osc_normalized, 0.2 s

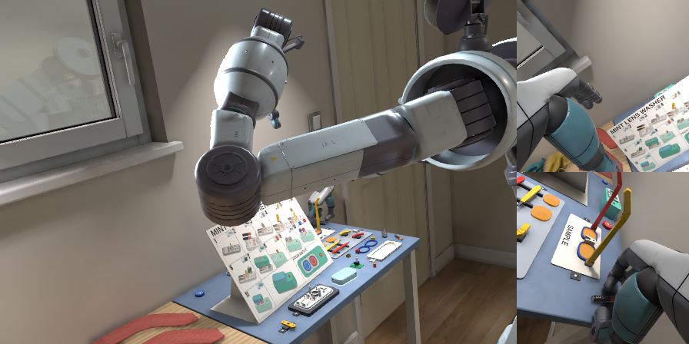R 832 -339 7, 2 4 -100, 27 96 5, 17, tips 24 32 133, 26 84 135, 9 54 93. L 536 272 560, 0 0 -100, -100 0 0, 119, tips 22 14 152, 30 -130 154, 6 -130 154. Base. Camera -348 1169 740, 69 -69 -24, -72 -68 -14

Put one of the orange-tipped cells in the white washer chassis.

[0.000, 0.001, -0.006, 0.000, 0.000, 0.000, 0.72, 0.000, 0.000, 0.000, 0.000, 0.000, 0.000, 0.000, 0.000, 0.000, 0.000, 0.000, 0.000, 0.000, 0.000, 0.000, -1.00, 0.000, 0.000, 0.000, 0.000, 0.000, 0.000, 0.000, 0.000, 0.000, 0.000, 0.000, 0.000]
